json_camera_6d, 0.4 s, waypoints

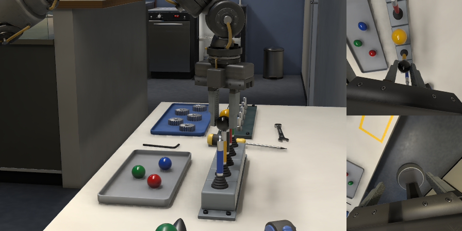R -399 -45 969, 1 97 24, -82 14 -55, 110. L 103 11 1182, 1 97 24, 85 12 -52, 31. Camera 456, -1 -97 -24
{"right": {"position": [-0.399, -0.045, 0.969], "rotation": [0.571, 0.191, -0.799, -0.821, 0.144, -0.552], "gripper": 0.110}, "left": {"position": [0.103, 0.011, 1.182], "rotation": [0.529, -0.212, 0.822, 0.849, 0.116, -0.516], "gripper": 0.031}}

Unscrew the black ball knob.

{"right": {"position": [-0.399, -0.045, 0.969], "rotation": [0.570, 0.191, -0.799, -0.821, 0.144, -0.552], "gripper": 0.110}, "left": {"position": [0.104, 0.012, 1.182], "rotation": [-0.388, -0.214, 0.897, 0.922, -0.099, 0.375], "gripper": 0.000}}
